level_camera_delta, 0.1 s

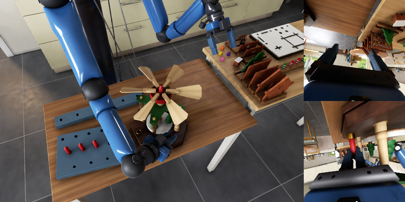R 74 707 369, 61 42 67, -74 1 67, 14. L 317 562 725, 32 71 -62, 89 0 46, 94. Base. Camera 1512, -1 79 61, 100 1 0

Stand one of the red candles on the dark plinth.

R500510501500500501486 L501501498500500500500 B500500500
